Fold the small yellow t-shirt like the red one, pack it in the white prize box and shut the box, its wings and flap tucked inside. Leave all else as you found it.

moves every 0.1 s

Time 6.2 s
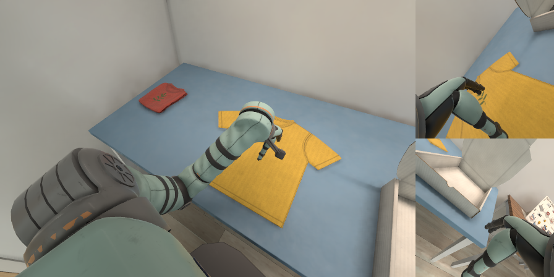C549 R629614183499600500570500572081t513490603i518589604m503590605e563558114 L540612337499600500430499428081t513510603i518411604m503410605e470614303 E544545

E429509
E401512
E386514
L498498500501500500500 E389514
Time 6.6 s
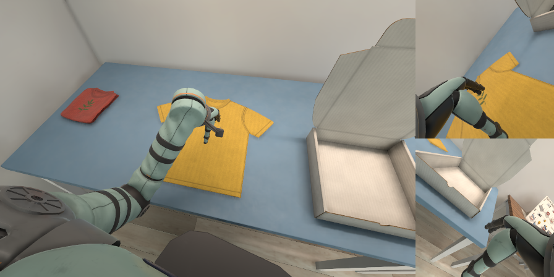C554 R636612242500600500533500594081t513490603i518589604m503590605e606557151 L492610344499600500467499406081t513510603i518411604m503410605e442613285 E520548

E410511
L499499499 E444507
hold
hold
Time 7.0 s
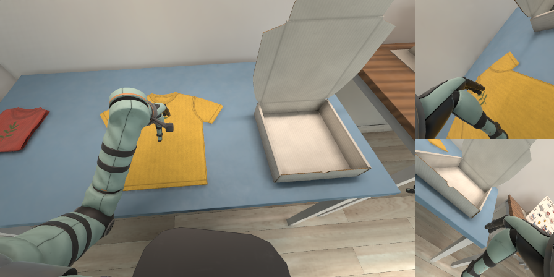C556 R629611275500600500509500600081t513490603i518589604m503590605e622556180 L463609339499600500491500400081t513510603i518411604m503410605e430612269 E505550

hold
hold
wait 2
R494495507500497500500 L500499501
R489492516500494500500 L502499503500501499500
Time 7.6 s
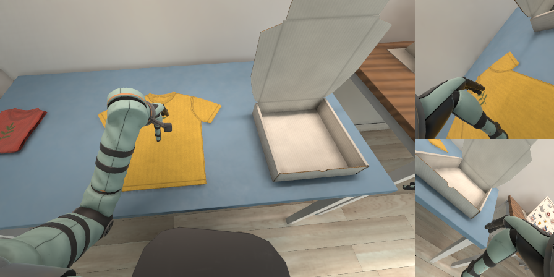C556 R628611278500600500507500600081t513490603i518589604m503590605e623556183 L463609339499600500491500400081t513510603i518411604m503410605e430612269 E505550

R483489527500491500500t500505501i500497501m500498500 L505499506500502499500t500495501i500503501m500502500
R477486535501489500500t500502501i500498501 L507499507500502500500t500498501i500502501
R472485539501486500500t500506502i500496502 L508500508500503500500t500494501i500504501m500502500
R469485541501485500500t500501500i500498500m500498500 L509500509500503499500t500499500i500502500m500502500
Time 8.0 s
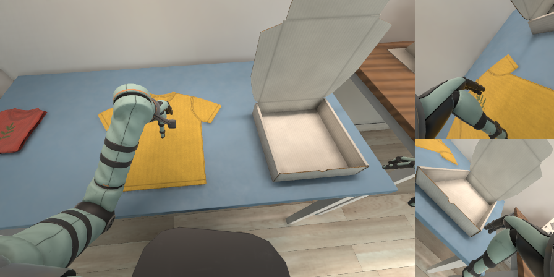C556 R619606292500600500490500599081t513493604i518587605m503588605e631551197 L466610342499600500488500401081t513507604i518414605m503412605e430611272 E505550

R467486539501485500500i500499500m500498500 L509500510501503499500m500502500
R465487535501484500500i500499500m500497500 L509500510501503500500i500499499m500503500
R464489530501484501500 L510500510500503500500t500496501m500501500
R464491524501485501500t500502500i500498500m500497500 L511501510500502499500t500490501i500501500m500502500
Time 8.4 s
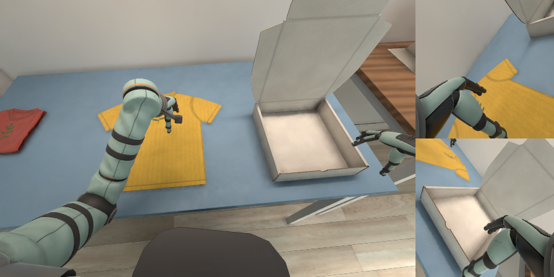C556 R604602308500600500467500594078t513494604i518584605m503585605e635541218 L471610347500600500484500401077t513506604i518419607m503415605e432609275 E505550

R463493517501485500500t500505501i500497500m500499500 L511500510501503499500t500499500i500498499m500502500
R460495511501485500500t500511502i500494501m500497500 L511501510501503499500t500493501i500499500m500504500
R457497506500485501500t500503500i500499500m500499500 L512501511500503499500t500503499i500493498m500502500
R455499504500486501500t500509501i500495501m500496500 L513501512500504500500t500501499i500497498m500503500
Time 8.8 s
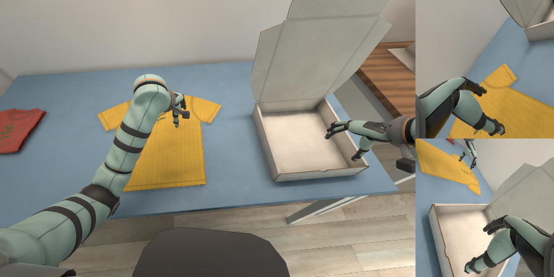C556 R588600313501600500447500585068t513501606i518580606m503583605e636547231 L477612352500600500479500402069t513499605i517419607m504418605e433606280 E505550

R452500503500487501500t500497499i500500499m500498500 L514501513500504500500t500502499i500498498
R451501503500487501500t500504500i500497500m500497500 L514503513500504499500t500499500i500499499m500503500
R450502503501487500500t500513500i500491500m500494500 L515504514501504499500t500499500i500497498
R449503503501487500500t500498500i500501500m500499500 L515503514501504500500t500498500i500500498m500503500
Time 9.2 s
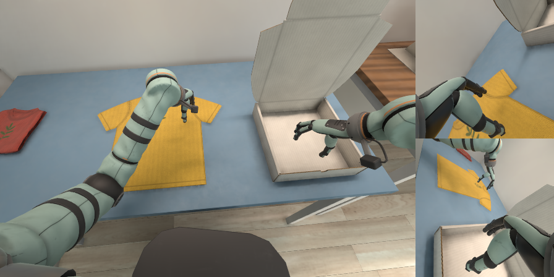C556 R567601315500600500431500573061t513505605i518577606m504579605e632559245 L483613359500600500473500404068t513501604i517421607m504420605e436603285 E505550

R448503502500487501500t500504500i500496500m500497500e480530538 L515503513501504500500t500495500i500498499m500502500
R449504502500488501500t500493499i500503499m500499500e476529538 L516504513501504499500t500483500i500504500m500505500
R449505502501488501500t500503499i500497500m500497500 L516505514500504499500t500498500i501497499m500502500
R450506502500487500500t500496499i500500499 L515505513500504500500t500501500i500501499m500503500
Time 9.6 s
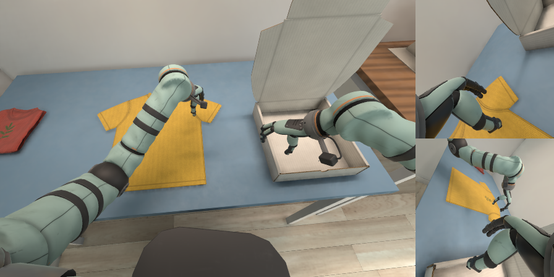C556 R544604316500600500419500558058t513505605i518575605m504577605e622571261 L491616365500600499468500405055t513490605i517422606m504424605e440599289 E505550

R452506502500487500500t500502500i500497500m500498500 L513505512501504500500m500501500
R454507501500488501500t500509500i500492500m500495500 L512505511501504499500t500501500i500503500m500502500e502488511
R456508499501490501500t500502500i500498500m500499500 L511505510500504499500i500504500m500502500e502487511
R457510497501491500500t500506500i500496500m500497500 L510506509t500498500i500505500m500503500e505489509
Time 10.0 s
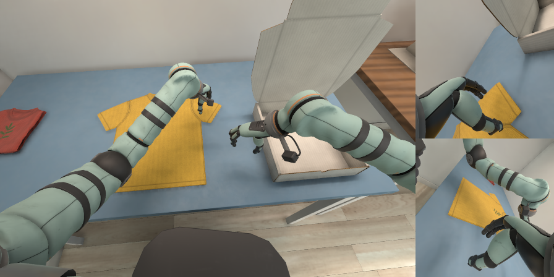C556 R524608317500600500409500542048t513510605i518569605m504573605e609577274 L497619371500600499462499408059t513495605i517423606m504426605e442594294 E505550

R458515493500493500500t500496500i500503500m500499500 L511507508501502499500e504489509
R460518489500494501500t500498500i500501500m500497500 L510508509501503500500t500497500i500504500m500503500e502488510
R461521485501493501500i500501500m500498500 L509509508t500496500e505489509
R461524482501493501500t500501500i500498500m500497500 L508510507500502499500t500485499i500509500m500505500
